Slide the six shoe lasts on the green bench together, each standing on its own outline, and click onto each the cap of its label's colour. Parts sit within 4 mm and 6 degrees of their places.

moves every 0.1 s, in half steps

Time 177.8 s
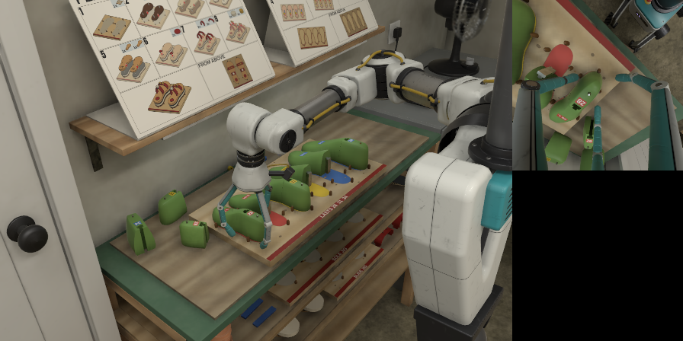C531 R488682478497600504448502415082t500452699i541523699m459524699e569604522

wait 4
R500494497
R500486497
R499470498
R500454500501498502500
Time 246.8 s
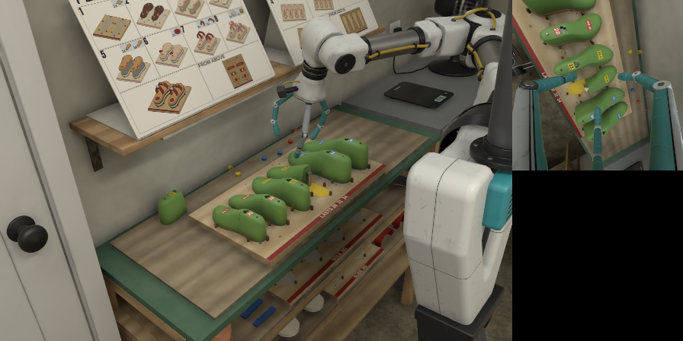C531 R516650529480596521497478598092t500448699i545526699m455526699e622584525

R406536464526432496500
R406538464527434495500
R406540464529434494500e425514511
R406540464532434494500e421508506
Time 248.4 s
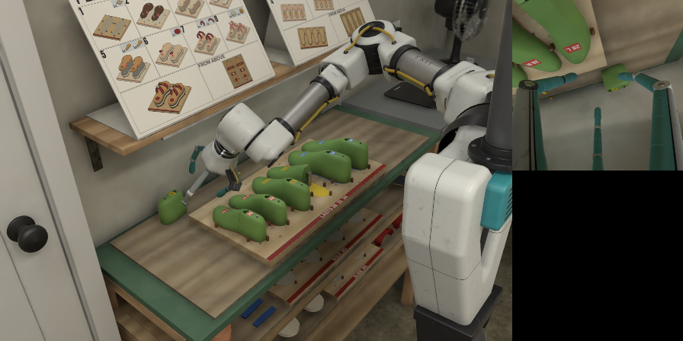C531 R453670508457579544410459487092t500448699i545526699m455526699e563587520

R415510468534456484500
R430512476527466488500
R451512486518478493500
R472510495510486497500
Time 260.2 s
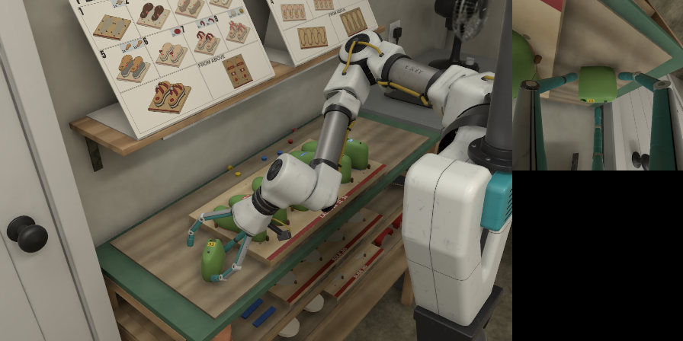C531 R465682459440578516442471424092t500448700i546526699m455526700e557593517

R507452499499502498500
R521438500494506492500
R535436501487512485500
R544446502478520477500t500505499i493496500m506496499
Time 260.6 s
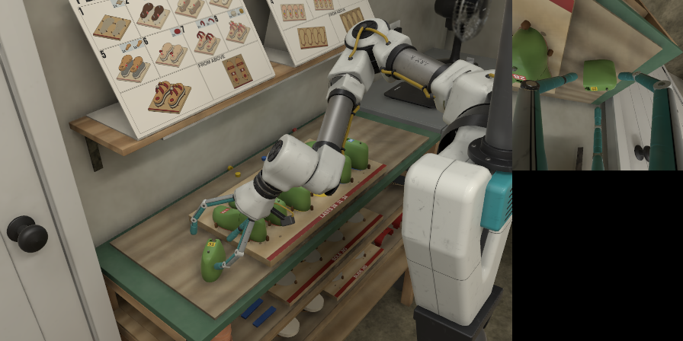C531 R469673460444581514438470428092t500448700i546526699m455526700e560586518

R539462503473530471500t500500499i499500501m500499500e523438502
R515480503468540469500t500499500e502446493
R488492502467548468500t500498500i502502500
R462500498467554468500m499501500
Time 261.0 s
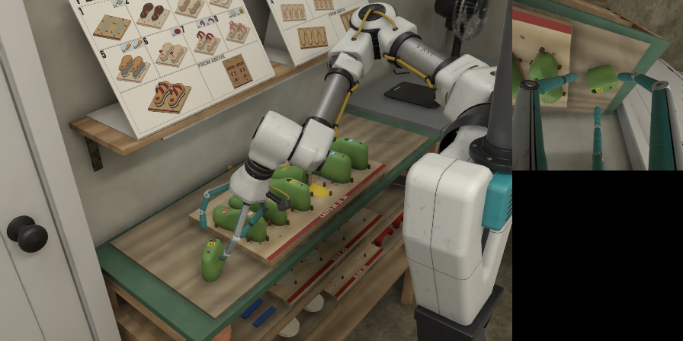C531 R473671460458590511422471445090t500448699i544526700m456525700e560577518

R446502499470558468500
R442500497473560468500
R445498497476560468500
R454494495478560468500
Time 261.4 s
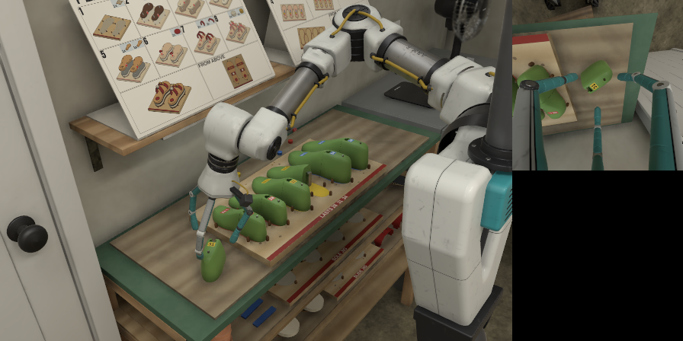C531 R464672460480598505403482482090t500449699i544526700m455526700e550576511

R462490496483558467500
R474492494487552472500
R482494494491542477500e456502467
R490502495494528484500e475500480
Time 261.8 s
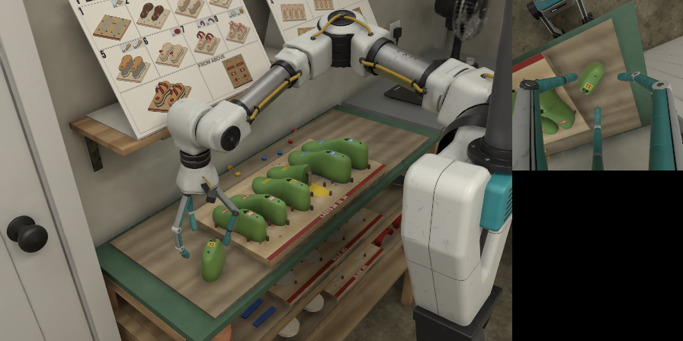C531 R461671460497600501401497510090t500449699i544526700m455526700e541577505

R496504498e484502487
R499504498499506496500
hold
R500500497
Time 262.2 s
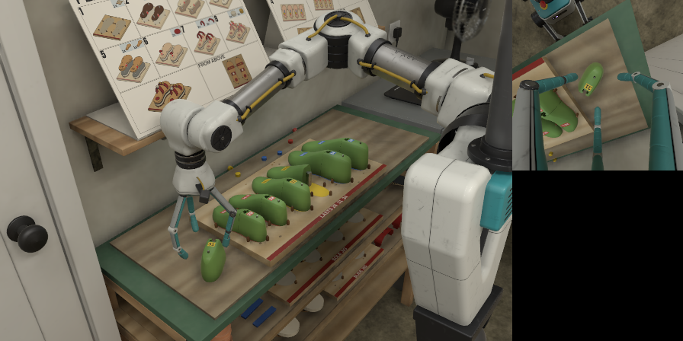C531 R461672460500600500401500515090t500449699i544526700m455526700e539577503

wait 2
R500504497500502500500
R500512497
R500526497
R500538497500502500500
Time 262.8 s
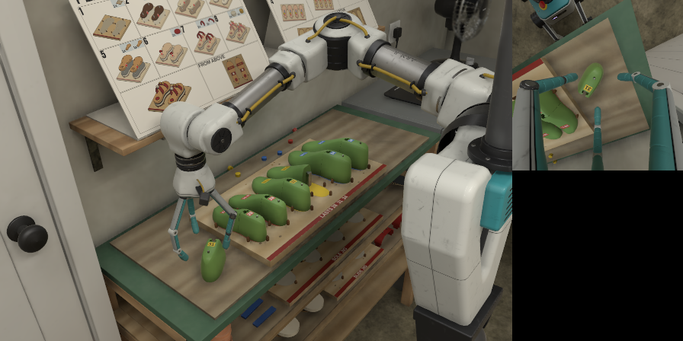C531 R461673460500600500401500515090t500449699i544526700m455526700e539578503

R502548496
R502552496
R500550497500502500500
R500542497
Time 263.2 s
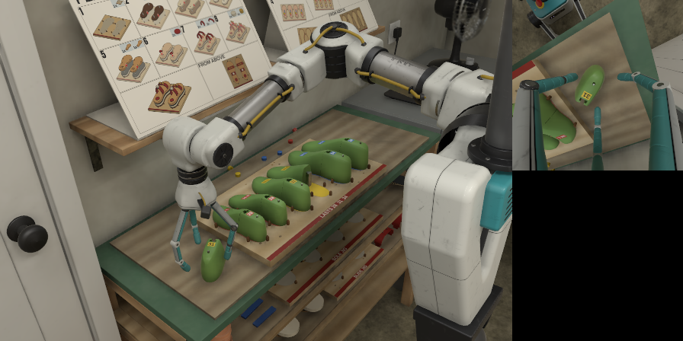C531 R461681459500600500401500516090t500449699i544526700m455526700e537583503

R500528497
R500518497
hold
hold
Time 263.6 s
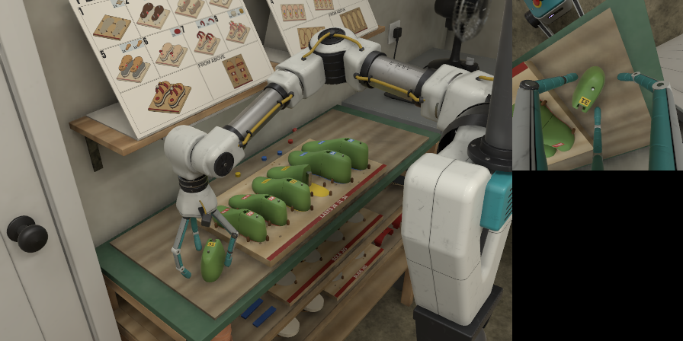C531 R461686459500600499401500517090t500449699i544526700m455526700e537585503

hold
Rt500503500i498498500m502499500
Rt500505500i496497500m504498500
Rt500505500i496497500
Rt500505500i496498500m504498500
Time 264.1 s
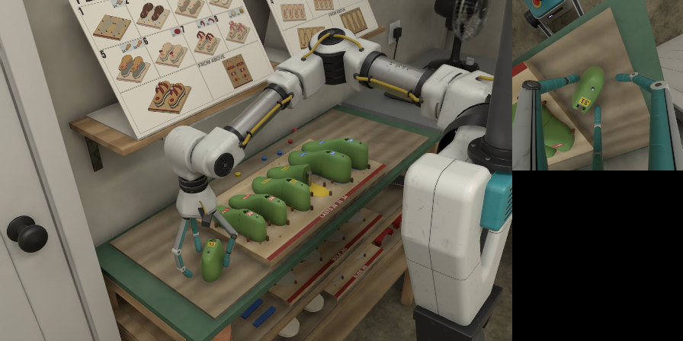C531 R461686459500600499401500517082t500453699i541524700m458524700e537585503

Rt500505500i496498500m504497500
Rt500505500i496498500m504497500
Rt500499500i496497500m504497500
Ri496497500m505498500
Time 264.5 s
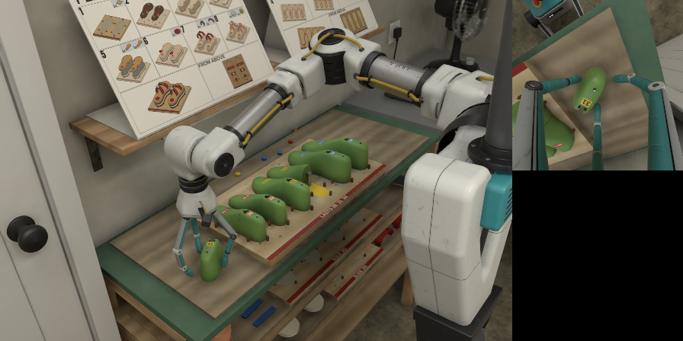C531 R461686459500600499401500517072t500457699i536521700m463521700e537585503

Ri496497500m505498500
Ri495498500m505498500
Ri495498500m505497500
Ri495498500m505497500
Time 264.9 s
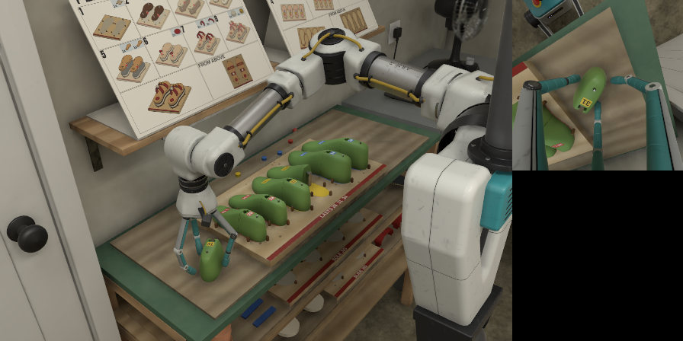C531 R461686459500600499401500517064t500455699i530518700m470518700e537585503

Ri496497500m505497500
Ri496497500m505497500
Ri496497500m505497500
Ri495497500m505497500
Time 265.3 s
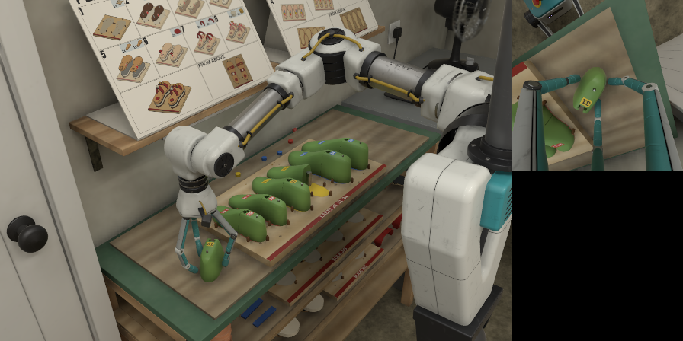C531 R461686459500600499401500517057t500455699i526515700m474515700e537585503

Ri495498500m500499500
Ri495498500
Ri495497500
Ri496497500
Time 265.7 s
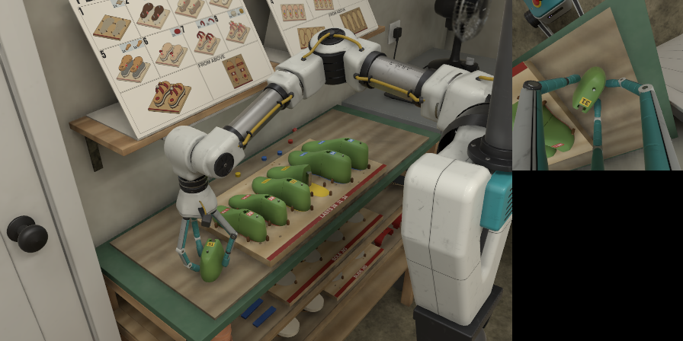C531 R461686459500600499401500517052t500455699i519512700m475515700e537585503

Ri496497500
Rt500502500i497498499m504498499
Rt500508499i491495497m511494497
Rt500514498i485491494m518490494
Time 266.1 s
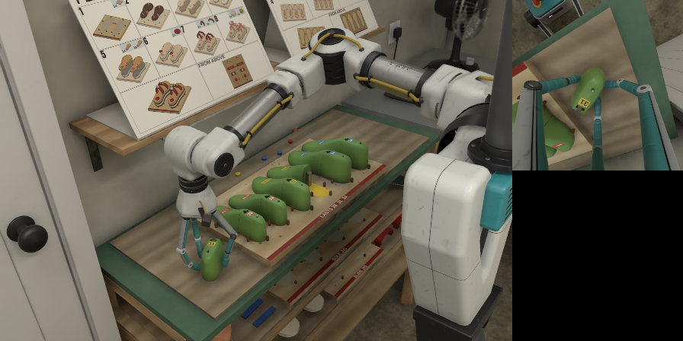C531 R461686459500600499401500517046t500456699i517510699m478513699e537585503

Rt500517497i481488492m519489493
Rt500517497i485487493m512491496
Rt500521497i488484494m507491498
Ri490483495m505490499
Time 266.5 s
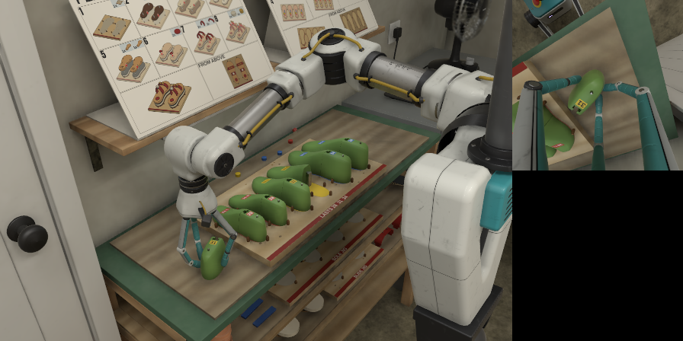C531 R461686459500600499401500517035t500458699i509510697m488510697e537585503

Rt500520497m505489498
Rt500518497i491481494
hold
R500494497
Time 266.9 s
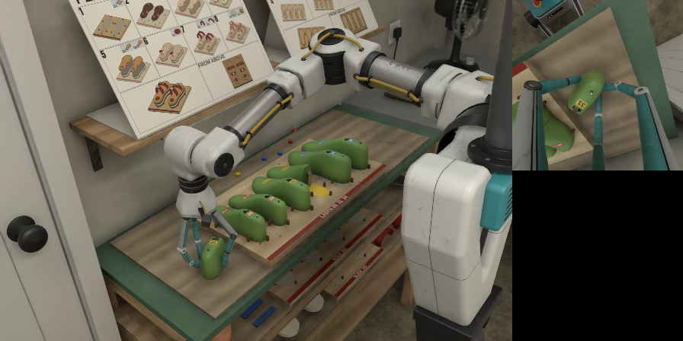C531 R461686459500600499401500517035t500457699i509509698m488510697e537585503

R500490497t500519497i492481494m504489497
R500480497e503484500
R502472499i493480494m503490498
R500466497
